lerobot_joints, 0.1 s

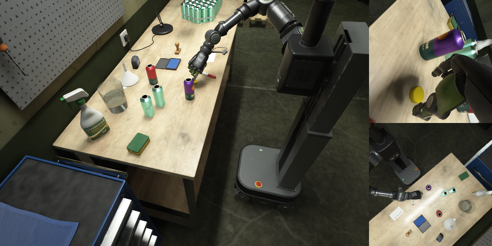R joints 128 47 40 104 -53 -28 -48, 523 -69 934, 26 -8 -96, 30 95 0, 45, tips 17 9 114, 17 91 111, 7 50 71, -12 46 63, -26 44 58. Torso joints 758. Camera 260 869 1661, 24 -61 -75, -96 -28 -8
{"j1.pos": 128.5, "j2.pos": 46.9, "j3.pos": 40.5, "j4.pos": 103.7, "j5.pos": -53.3, "j6.pos": -28.4, "j7.pos": -47.5, "grip.pos": 54, "thumb_x.pos": 16.6, "thumb_y.pos": 8.9, "thumb_z.pos": 113.7, "index_x.pos": 16.9, "index_y.pos": 91.2, "index_z.pos": 111.3, "middle_x.pos": 6.6, "middle_y.pos": 49.8, "middle_z.pos": 70.6, "ring_x.pos": -11.8, "ring_y.pos": 46.3, "ring_z.pos": 63.2, "little_x.pos": -26.1, "little_y.pos": 43.8, "little_z.pos": 57.6, "t1.pos": 758.4}

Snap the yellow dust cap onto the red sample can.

{"j1.pos": 138.0, "j2.pos": 42.3, "j3.pos": 29.6, "j4.pos": 112.2, "j5.pos": -64.8, "j6.pos": -15.3, "j7.pos": -37.2, "grip.pos": 55, "thumb_x.pos": 16.8, "thumb_y.pos": 9.5, "thumb_z.pos": 113.7, "index_x.pos": 16.6, "index_y.pos": 91.4, "index_z.pos": 111.4, "middle_x.pos": 6.6, "middle_y.pos": 49.8, "middle_z.pos": 70.1, "ring_x.pos": -11.8, "ring_y.pos": 46.3, "ring_z.pos": 63.3, "little_x.pos": -26.0, "little_y.pos": 43.8, "little_z.pos": 57.4, "t1.pos": 758.4}
